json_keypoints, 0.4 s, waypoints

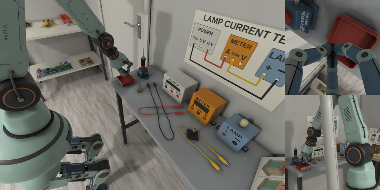R 407 146 865, 44 19 -88, -90 6 -43, 4, tips 0 -9 146, 8 5 146, -9 5 146. Base. Camera 189 -511 1317, 33 66 -68, 90 -44 1
{"arm": {"points": [355.1, 123.4, 970.8, 418.3, 145.3, 870.4, 396.7, 146.8, 860.0], "thumb": [0.0, -9.4, 145.9], "index": [8.4, 5.2, 146.2], "middle": [-9.4, 5.0, 146.1]}, "base": [0.0, 0.0, 0.000]}

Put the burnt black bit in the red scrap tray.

{"arm": {"points": [355.9, 123.0, 967.0, 416.9, 144.7, 865.5, 398.9, 145.9, 856.9], "thumb": [0.0, -1.4, 141.9], "index": [-1.7, 0.4, 140.3], "middle": [0.5, -3.1, 140.1]}, "base": [-0.1, 0.0, 0.000]}
